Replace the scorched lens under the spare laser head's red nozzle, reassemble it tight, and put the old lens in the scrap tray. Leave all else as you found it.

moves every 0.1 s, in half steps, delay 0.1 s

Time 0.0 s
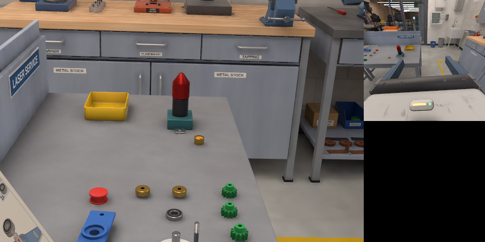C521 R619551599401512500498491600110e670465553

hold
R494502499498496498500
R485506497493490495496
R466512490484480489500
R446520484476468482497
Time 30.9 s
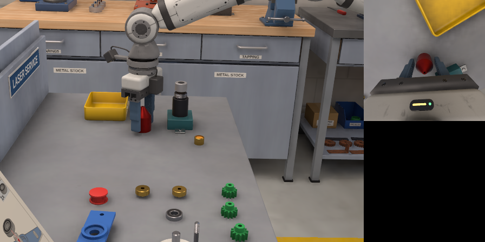C521 R482613521500600500542500591053e570526519

hold
R500488500
R500472500
R498440500503502504500
R498416502504502509500
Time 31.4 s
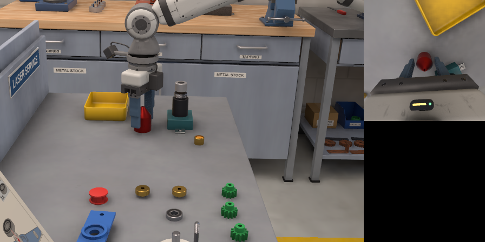C521 R482610521500600500542500591053e570525519

R497392505510502521500
R499386506516502530497
R508390509519504535500
R521402514519504535500
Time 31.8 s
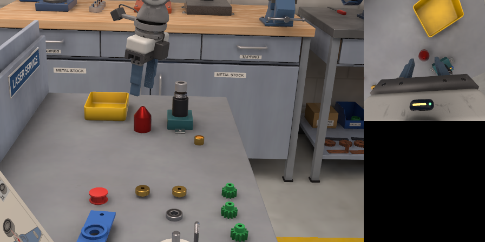C521 R482589521485598509544499590050e578509517

R541420523517504536500
R556436526517504537500
R571460530517502536500
R575482529516502532500
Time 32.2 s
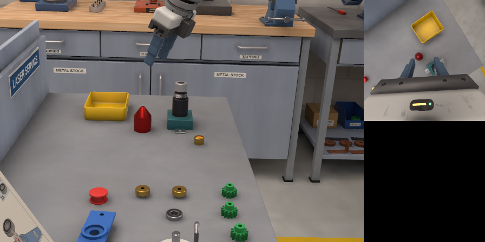C521 R491574526461589521547499588050e595486515

R564510527513502524500
R546528518510502519500
R527542511507502513500
R513544506506502511500
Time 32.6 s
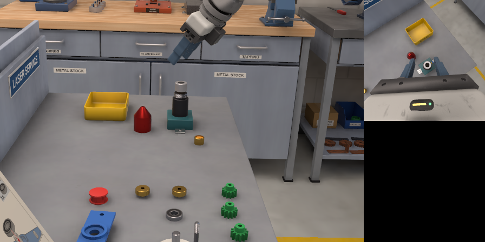C521 R502576531447580529548500588050e608476515

R507538503
R502526502501500504500
R500514500
hold
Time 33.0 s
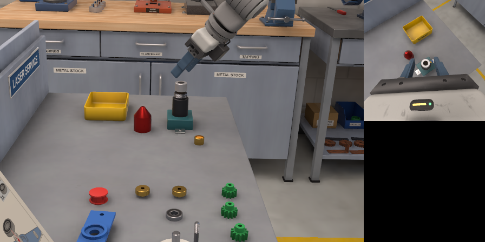C521 R503583531444577531548501588050e606477515

R500502500
hold
hold
R502510502502500500495
R502520502502500500491
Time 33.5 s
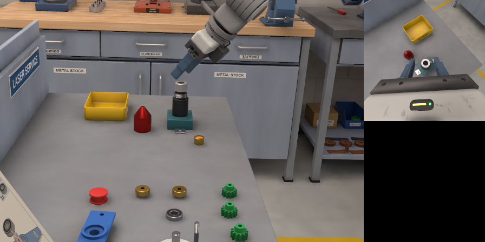C521 R503583531444577531548501588050e605478515

R502530502
R500532502500500500496
R500526502
R500518502
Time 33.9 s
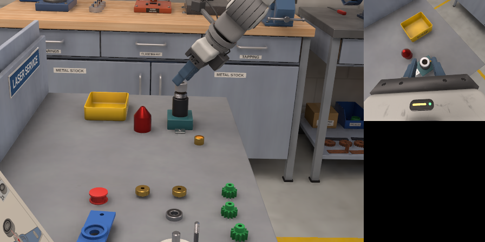C521 R504588531444576531548500588039e603480515

R500510500
hold
R500500500
hold
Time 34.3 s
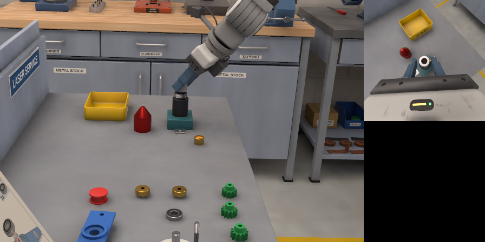C521 R504591531444576531548500588039e601481515

R500500502500500500483
R500500500
hold
hold
hold
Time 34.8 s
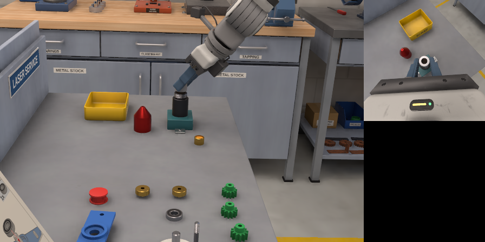C521 R504591531444576531548500588028e601481515

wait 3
R500494500
R500488500
R500478500
R504472499
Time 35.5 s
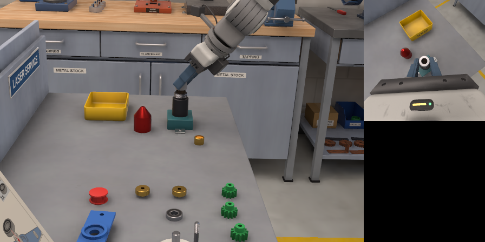C521 R504590531444576531548500588028e602480515

R514474497
R527480493
R544494488
R556510485
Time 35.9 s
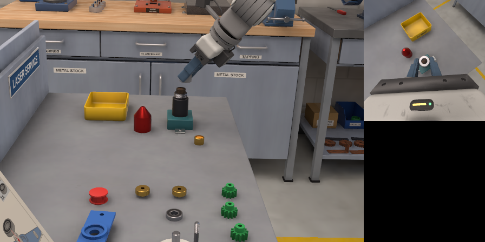C521 R507585531444576531548500588028e606477515

R562530484500498498500
R558550485
R546572487
R535586491500498500500
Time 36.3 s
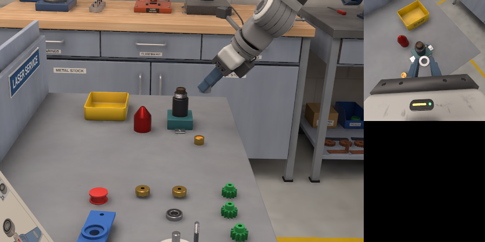C521 R519592527444577531547500588028e609475513

R519582494
R510564498
R504542499
R502526500
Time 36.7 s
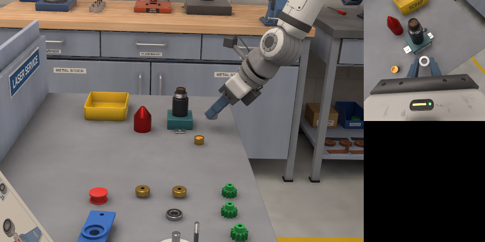C521 R522607526443577530547500588028e601481512

R500514500
R500506500
hold
hold
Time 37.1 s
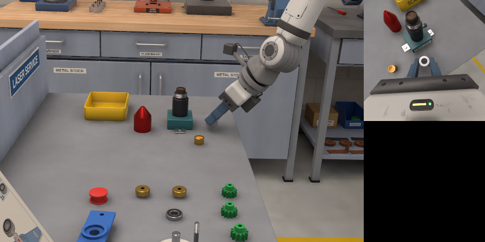C521 R522610526443576530547500588028e598484512

hold
R500508500
R500514500
R500516500
R500512500
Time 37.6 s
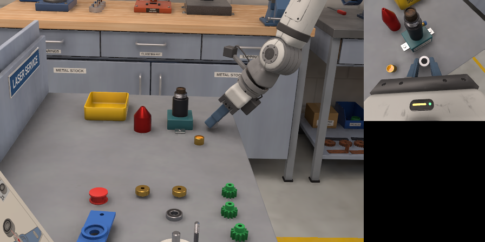C521 R522612526443577530547500588028e597485512

hold
R500504500
hold
hold
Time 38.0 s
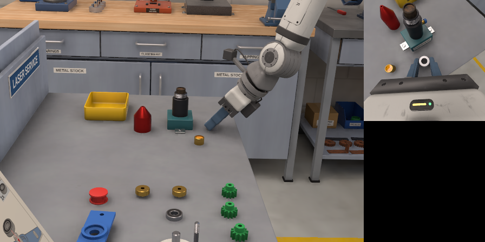C521 R522613526443576530547500588028e596486512

R500502500500500498514
hold
hold
hold
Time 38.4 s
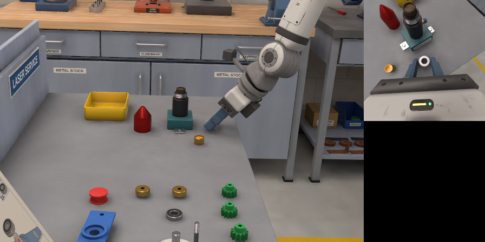C521 R522613526443577530547499588039e596486511

hold
hold
R500488500
R500472500
R498440500
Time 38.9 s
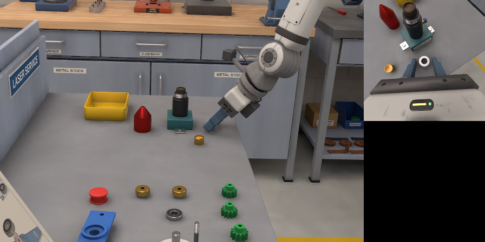C521 R522613526444577530547499588042e596485512

R494414503
R481398506
R467400508500502502500
R446418514
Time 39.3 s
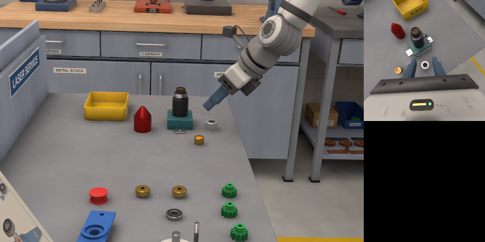C521 R521598527444577530547499588042e606477513

R432440519500502500500
R428466519
R436486518
R457504512500500500500
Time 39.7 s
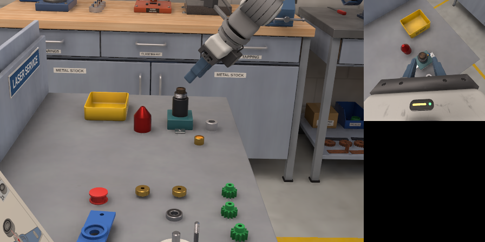C521 R509585530444577531548500588042e608476515

R479512506
R494514501
R498512500
R500508500
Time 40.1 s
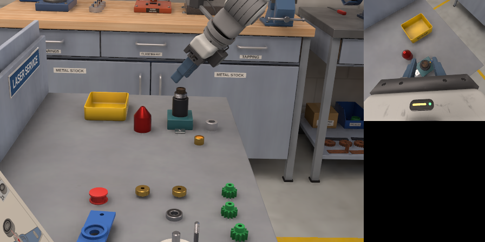C521 R503586532444577531548500588042e603479515

hold
hold
hold
hold
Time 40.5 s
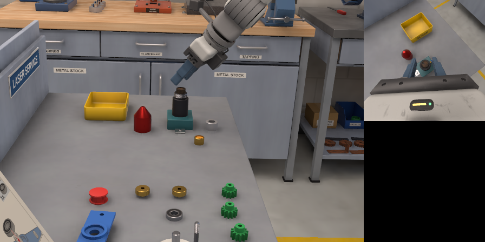C521 R503587532444577531548500588042e603480515

R500510502500500500496
R502520502500500500492
R502526500
R500522500
R500514500
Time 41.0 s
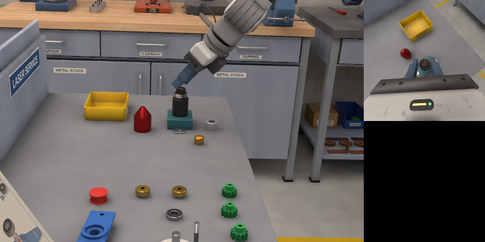C521 R503591532444577531548500588034e601481515

R500508500
hold
hold
hold
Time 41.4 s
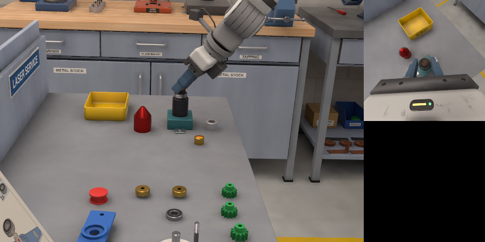C521 R503593532444577531548500588034e600482515

R500500502500500500483
hold
hold
hold
hold
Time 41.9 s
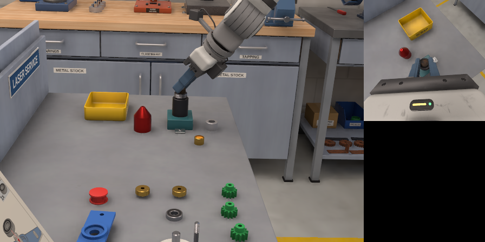C521 R503593532444577531548500588021e600482515

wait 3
R500494500
R500488500
R500478500
R496472501
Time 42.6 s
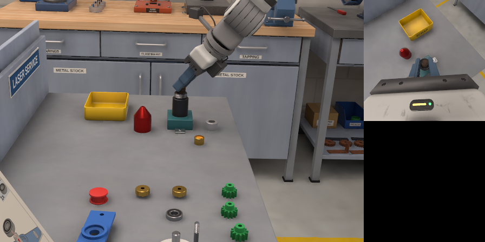C521 R503591532444577531548500588021e600481515

R483472505
R468480512500502502500
R447492520
R429498525500502502500
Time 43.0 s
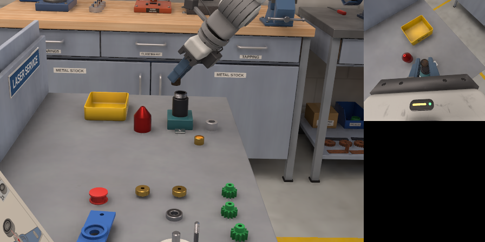C521 R499587534444577531549500587021e601481516

R412500531500504502500
R401498535503504504500
R395498538503504504500
R395500538503504504500
